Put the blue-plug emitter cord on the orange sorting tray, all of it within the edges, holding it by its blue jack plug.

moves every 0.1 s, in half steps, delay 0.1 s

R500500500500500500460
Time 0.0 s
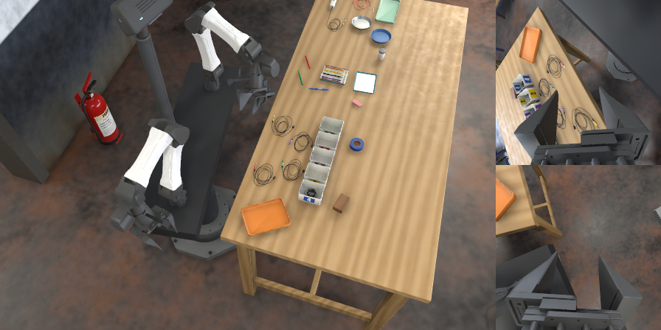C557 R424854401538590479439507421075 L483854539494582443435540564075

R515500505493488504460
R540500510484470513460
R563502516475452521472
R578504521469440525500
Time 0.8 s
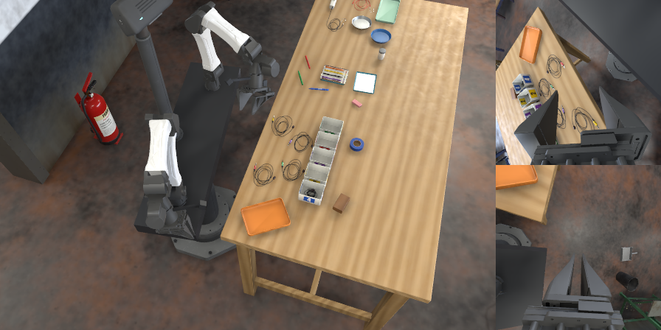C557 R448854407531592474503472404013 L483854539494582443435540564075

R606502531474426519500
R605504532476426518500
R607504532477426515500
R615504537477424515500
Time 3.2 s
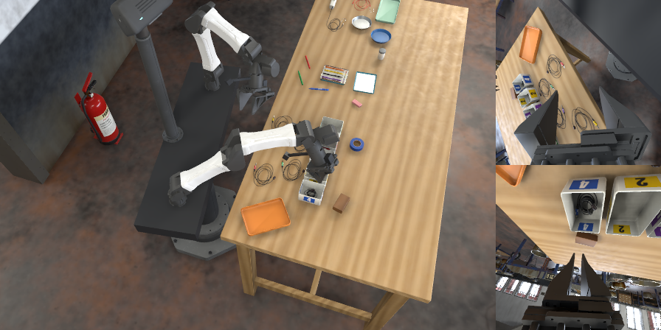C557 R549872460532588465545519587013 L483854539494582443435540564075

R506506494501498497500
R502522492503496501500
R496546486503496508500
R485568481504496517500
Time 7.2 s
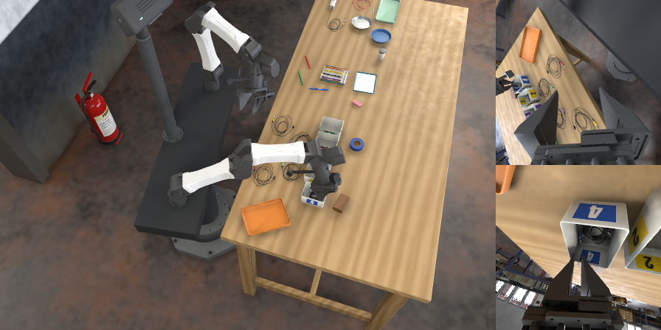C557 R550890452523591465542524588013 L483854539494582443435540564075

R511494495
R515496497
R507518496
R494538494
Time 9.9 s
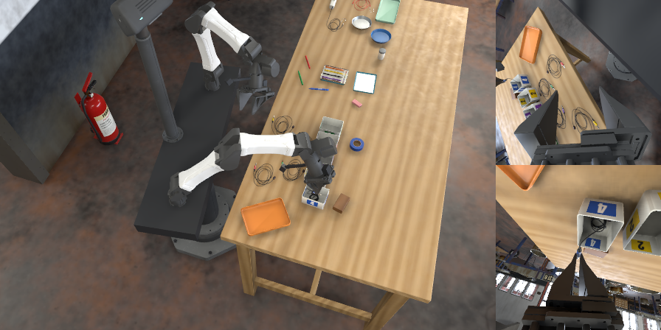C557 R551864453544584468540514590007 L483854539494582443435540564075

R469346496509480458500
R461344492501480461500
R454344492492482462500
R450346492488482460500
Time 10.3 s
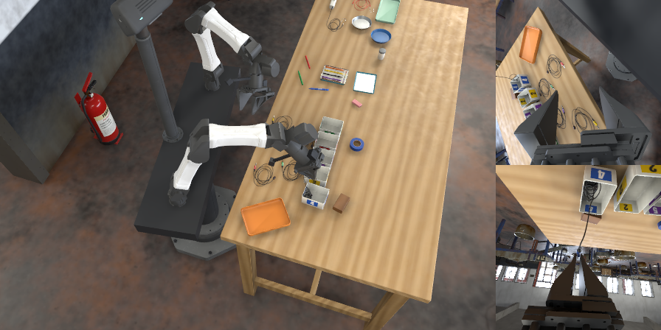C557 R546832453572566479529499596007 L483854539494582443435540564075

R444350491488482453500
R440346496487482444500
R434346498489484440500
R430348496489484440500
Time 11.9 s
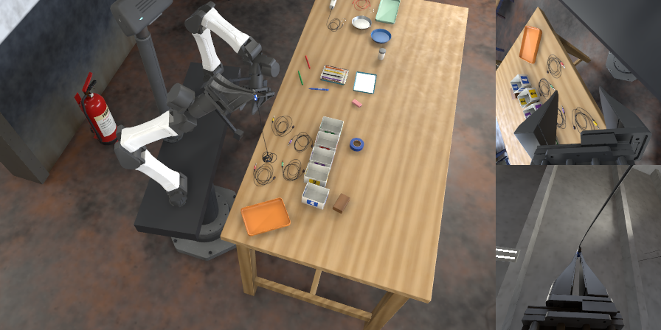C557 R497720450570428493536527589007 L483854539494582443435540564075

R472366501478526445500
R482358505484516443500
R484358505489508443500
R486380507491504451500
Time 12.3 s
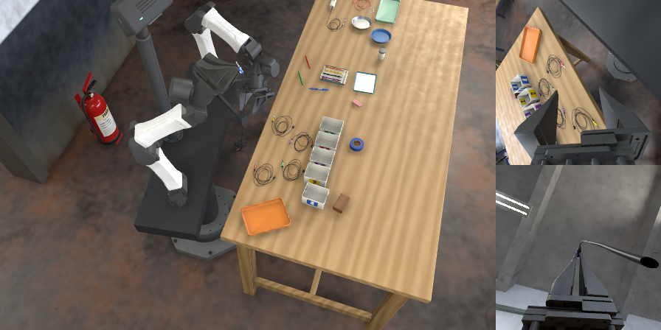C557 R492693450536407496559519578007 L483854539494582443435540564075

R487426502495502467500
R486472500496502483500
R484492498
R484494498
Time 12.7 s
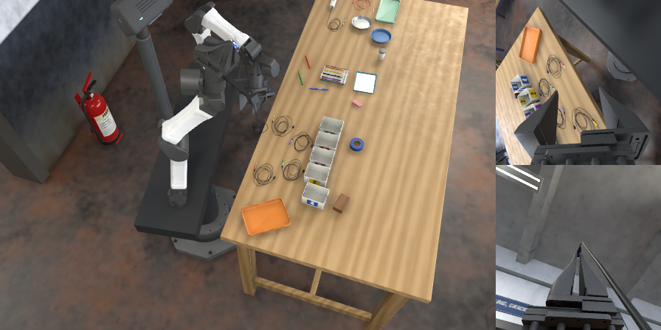C557 R490680450518402498563510577007 L483854539494582443435540564075

R485494495499502498500
R472490494499504496500
R443480490499508491500
R412470483497514488500
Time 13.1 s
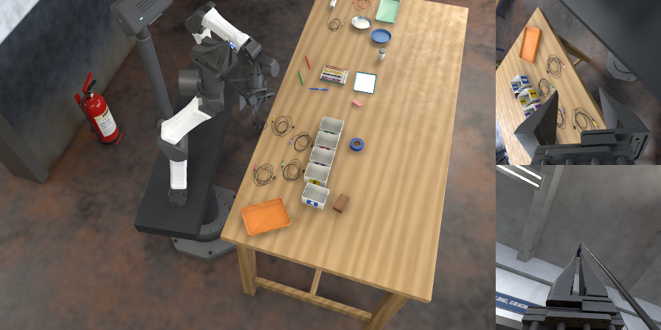C557 R487679449517401497565509576007 L483854539494582443435540564075

R384464476496520483500
R370464473494526480500
R371468475494530480500
R388476478495532484500
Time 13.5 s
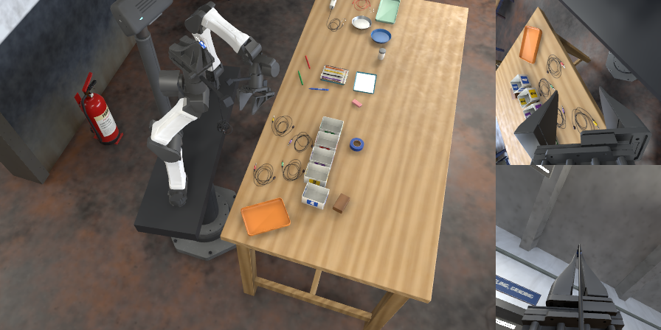C557 R466673444506400498576503565007 L483854539494582443435540564075

R415484484495528489500
R442488488497522492500
R468494495
hold
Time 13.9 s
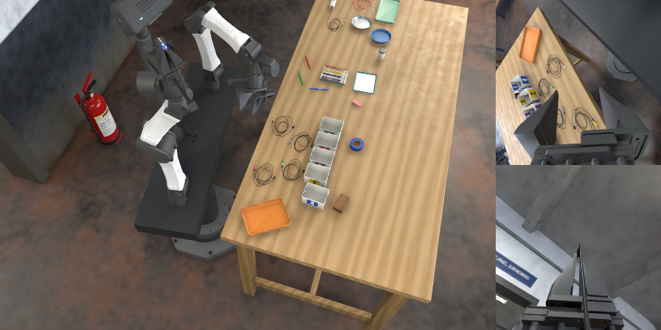C557 R453670441499400500585499552007 L483854539494582443435540564075

hold
hold
hold
R497498499
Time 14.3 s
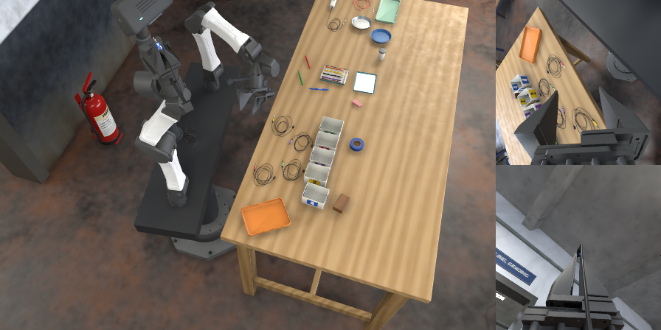C557 R451670441499400500586499551007 L483854539494582443435540564075

hold
hold
hold
hold
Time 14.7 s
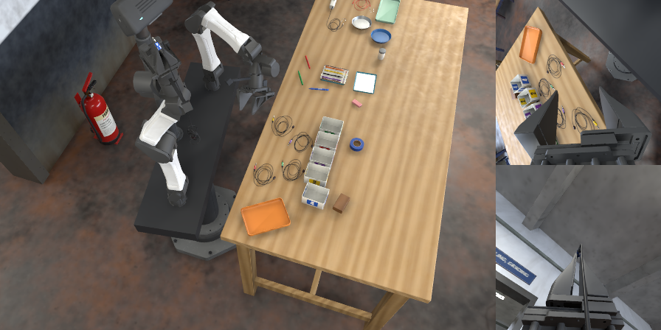C557 R451670441499400500586499551007 L483854539494582443435540564075

hold
hold
hold
hold
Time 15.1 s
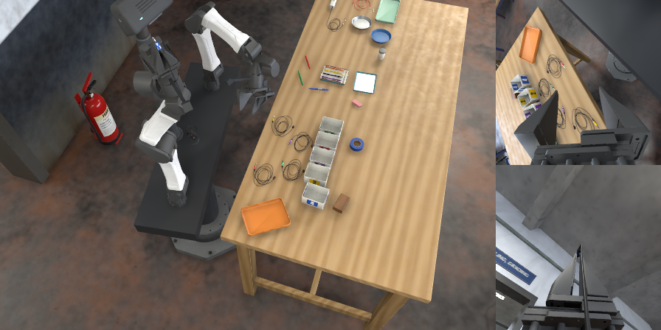C557 R451670441499400500586499551007 L483854539494582443435540564075

hold
hold
E497496
E482476
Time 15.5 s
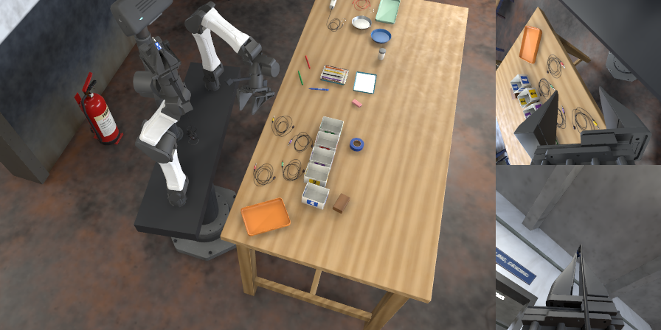C557 R451670441499400500586499551007 L483854539494582443435540564075

E459447
E438419
E429406
E435415
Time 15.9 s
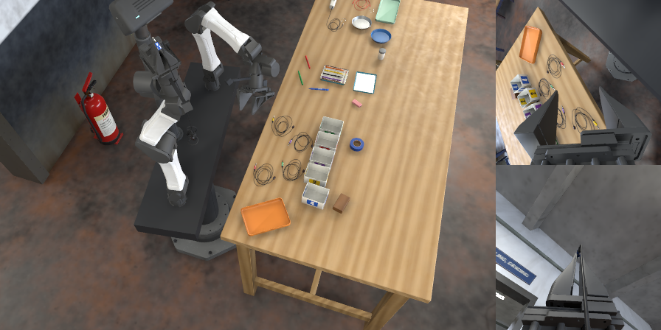C557 R451670441499400500586499551007 L483854539494582443435540564075

E456442
hold
hold
hold
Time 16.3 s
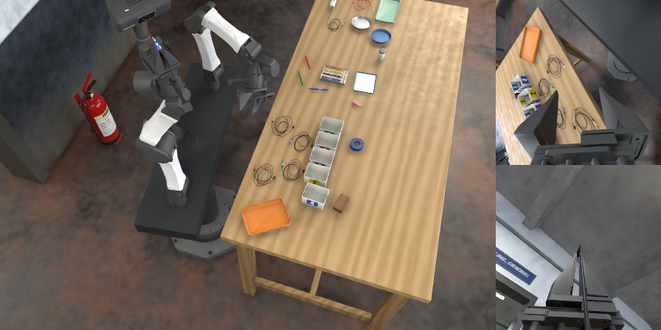C557 R451670441499400500586499551007 L483854539494582443435540564075

hold
hold
hold
R500510500500500503500
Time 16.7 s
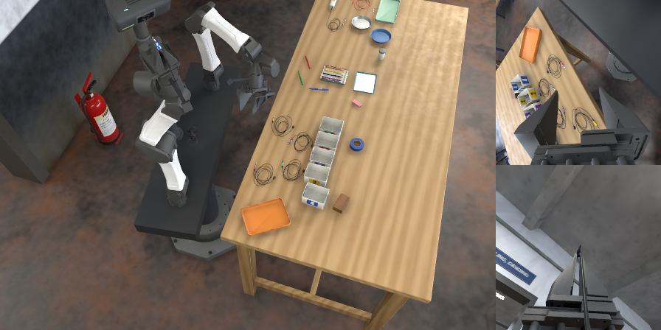C557 R451670441498400500586499551007 L483854539494582443435540564075

R502524501503500507500
R503536500506500516500
R503542500511500523500
R507550500512500528500
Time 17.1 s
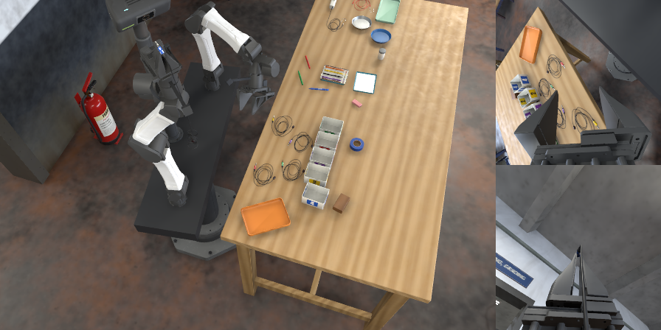C557 R452674441504400498586503551007 L483854539494582443435540564075

R516558499514498532500
R527566500516498536500
R537574499518498537500
R539580501514498532500
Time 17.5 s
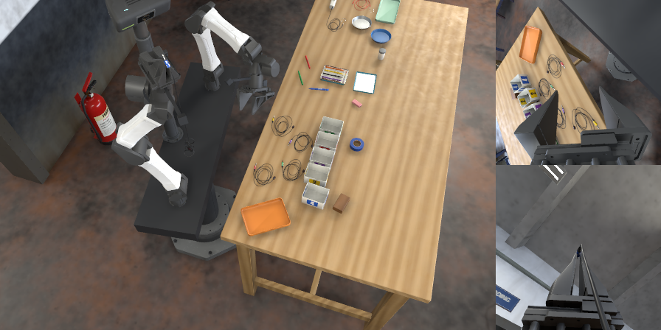C557 R456687441528405488582518554007 L483854539494582443435540564075

R540586502513496526500
R549592500515490528500
R554594499520484531500
R557596496527476531500
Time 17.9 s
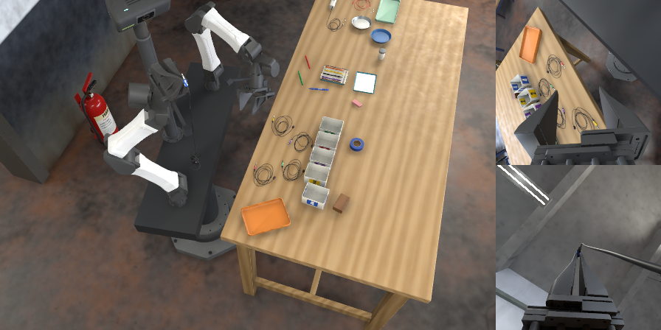C557 R463702442545412483576527560007 L483854539494582443435540564075

R560598496533470533500
R564602496539466535500
R566604493541468536500
R567604489542472535500
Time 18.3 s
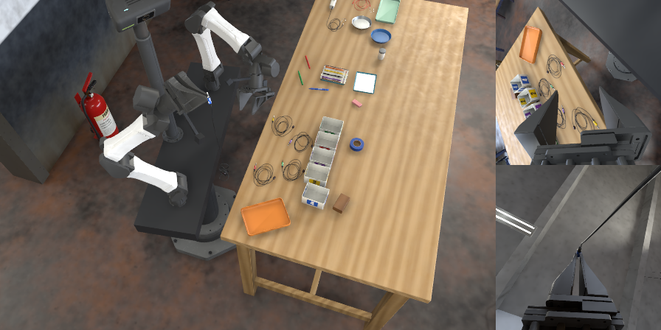C557 R477723442570432478552527581007 L483854539494582443435540564075

R570608488542472535500
R567604491542474535500
R566602493539476535500
R561598497536480533500
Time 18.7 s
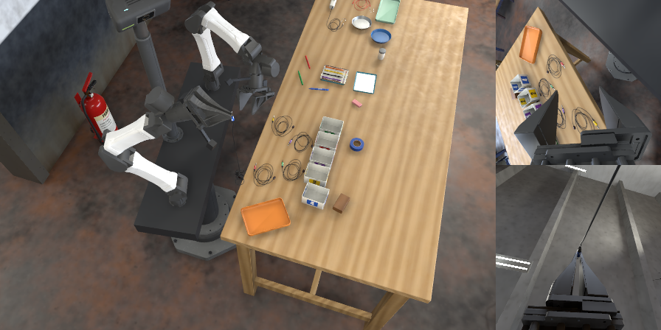C557 R488740440585453476535515593007 L483854539494582443435540564075

R553594498532486530500
R548590502524490529500
R546586501515492530500
R539580501509494529500
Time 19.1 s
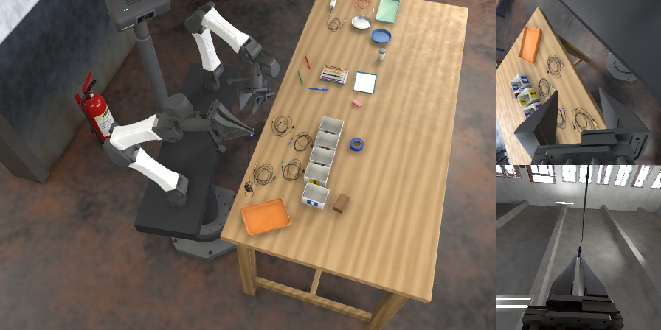C557 R500760439595479478523501597007 L483854539494582443435540564075

R530572502507496525500
R520562502505498521500
R514552500504498518500
R510544503504498518500
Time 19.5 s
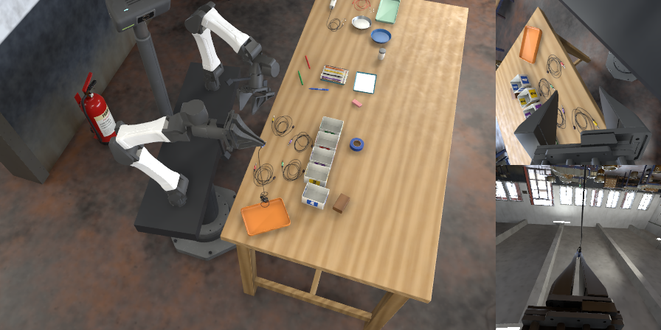C557 R505772439598494479521501598007 L483854539494582443435540564075

R509538504504498515500
R504526501503500510500
R502510501
hold
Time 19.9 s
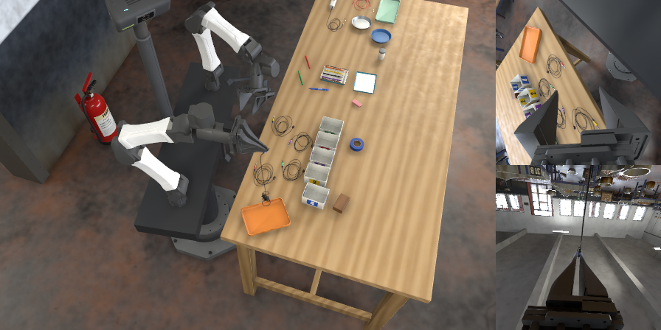C557 R506779439598504480520501598007 L483854539494582443435540564075

hold
hold
hold
hold
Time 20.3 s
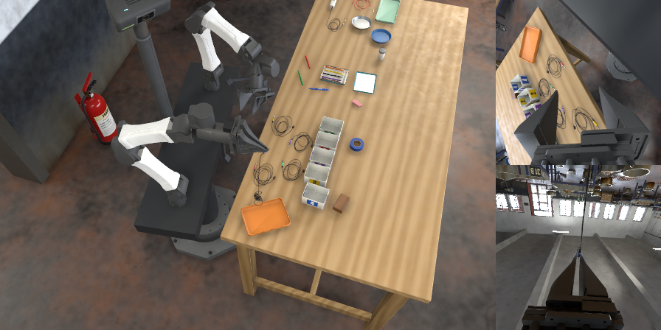C557 R506779439598504480520501598007 L483854539494582443435540564075

hold
hold
hold
hold
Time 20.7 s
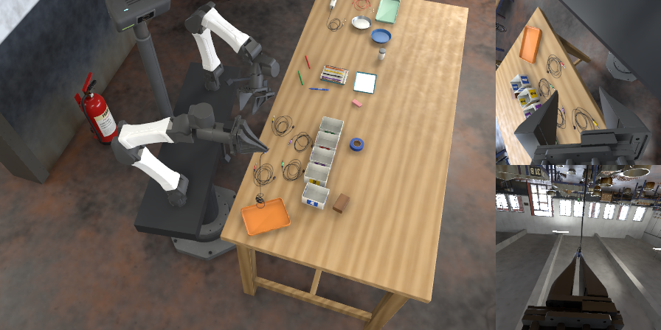C557 R506779439598504480520501598007 L483854539494582443435540564075

hold
hold
hold
hold
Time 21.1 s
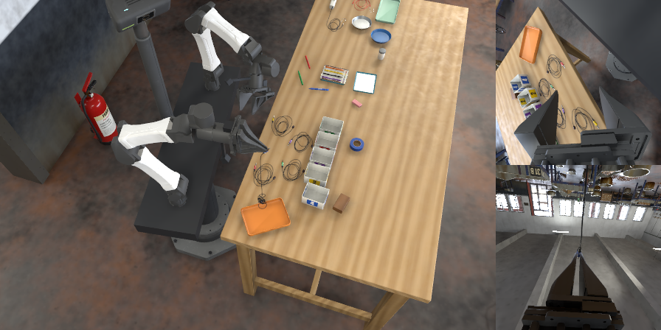C557 R506779439598504480520501598007 L483854539494582443435540564075

hold
R503524500503496510500
R506544499506494516500
R506558499505492521500
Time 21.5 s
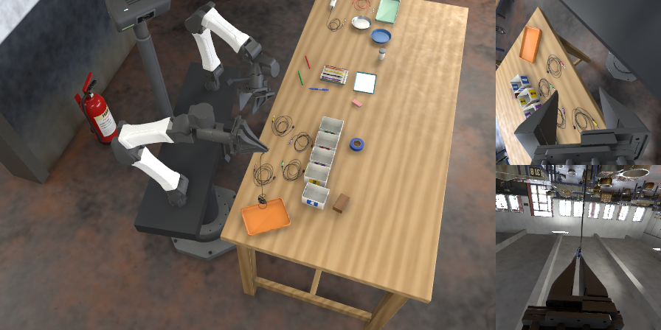C557 R506780439598505481519501598007 L483854539494582443435540564075

R502558497504494522500
R502560497504492525500
R504564498506492526500
R506568499505490528500
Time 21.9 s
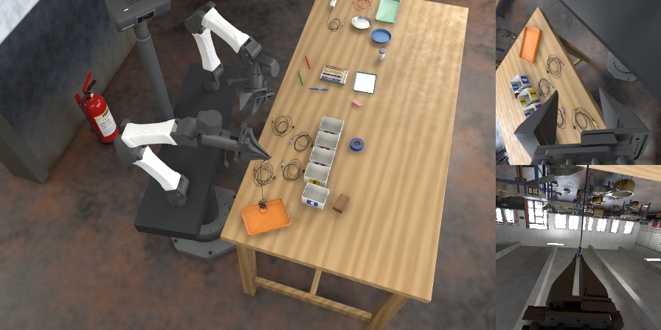C557 R507793439596523487514500599007 L483854539494582443435540564075

R506568499503490527500
R507572500501490526500
R513574499500490524500
R539566491501492523500
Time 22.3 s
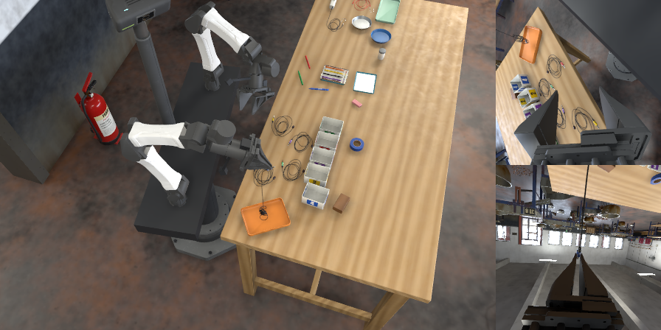C557 R508804439592538492508500600007 L483854539494582443435540564075

R565554487503494524500
R578546518501494523500
R569542559501494520500
R524540593500494517500
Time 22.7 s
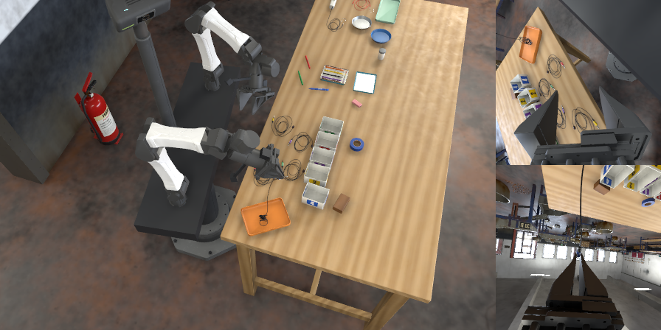C557 R519815438585552497504500600007 L483854539494582443435540564075

R471538597500494517500
R414534552501494516500
R383536493500496514500
R396536429500496514500
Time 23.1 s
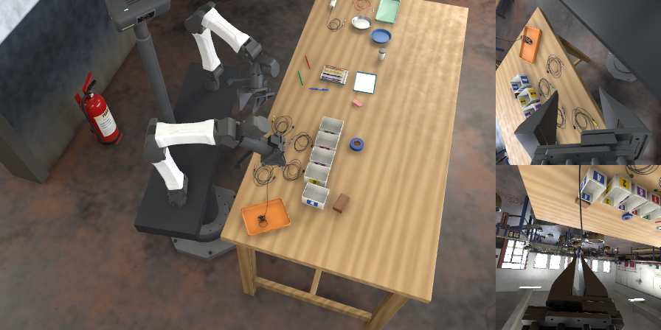C557 R513824454578563501499500600007 L483854539494582443435540564075

R441536387500496514500
R508540368500496514500
R562542385501494516500
R615542435501492513500
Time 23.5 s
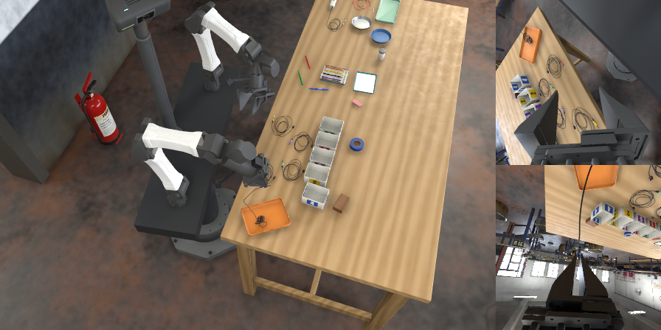C557 R504830435572569501497501600007 L483854539494582443435540564075

R635544490501494513500
R621544561499494512500
R587542613500494510500
R518540640499494512500
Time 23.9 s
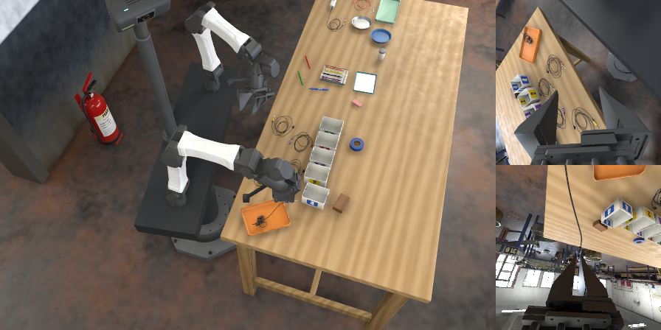C557 R530839434565576505492500600007 L483854539494582443435540564075

R462534633497494510500
R406536590497496510500
R373534530497496510500
R375534465499496509500
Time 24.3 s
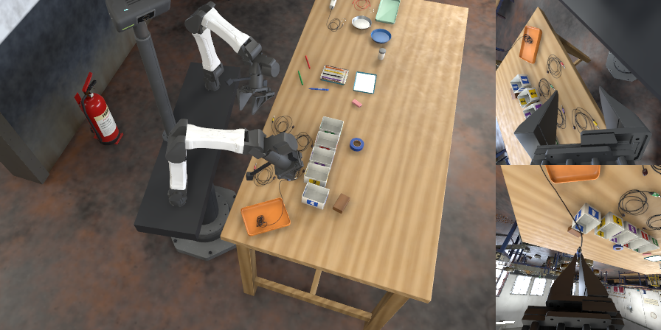C557 R520847456559581507488500599007 L483854539494582443435540564075

R402536413499496509500
R455542380499496509500
R511542378499496509500
R569544409500494507500
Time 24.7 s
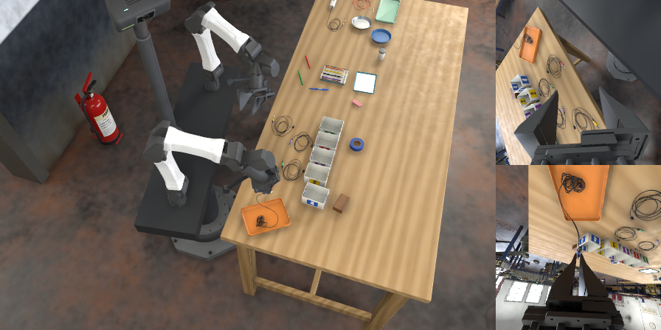C557 R505853442555583507486501599007 L483854539494582443435540564075

R610542453501494506500
R618540510501494506500
R602538560499494504500
R557540602499496504500
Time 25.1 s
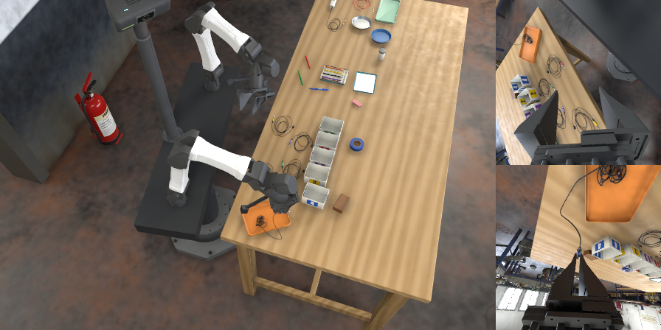C557 R525862432550586509482500598007 L483854539494582443435540564075

R511540616
R454540592499500504500
R415540550
R403538495498502503500
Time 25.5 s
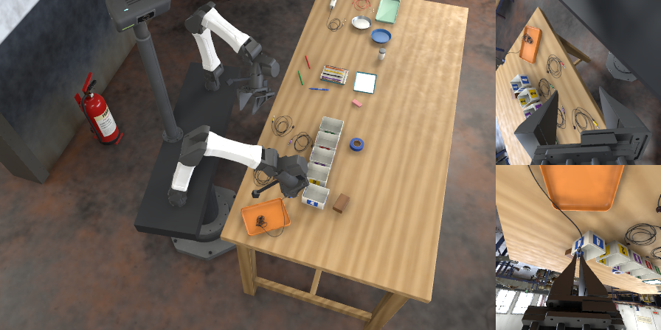C557 R523870452547588510480500598007 L483854539494582443435540564075

R423534450498502503500
R456536427498500503500
R488538427499500504500
R516540443
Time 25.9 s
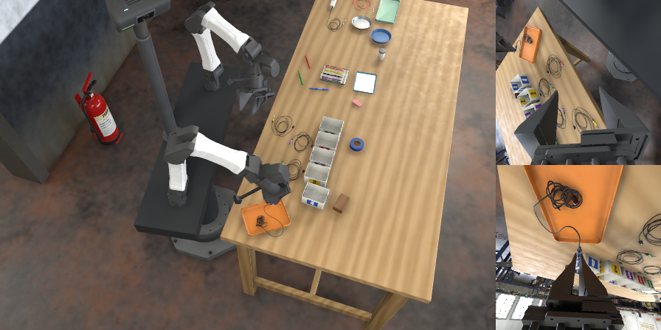C557 R511877444545589508481500598007 L483854539494582443435540564075

R530544465499500504500
R528546485499498504500
R514544500
R503538502
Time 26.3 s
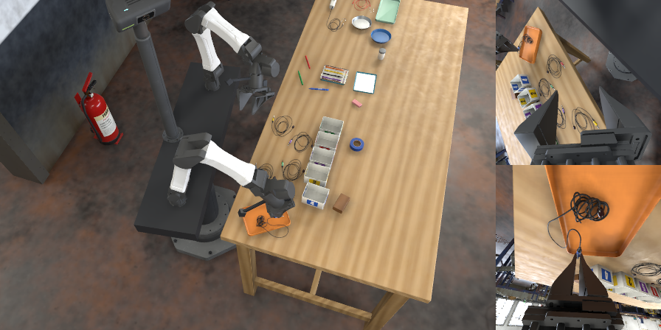C557 R515886437542591508480500598007 L483854539494582443435540564075

R500530503500500500500
R499520504
hold
hold
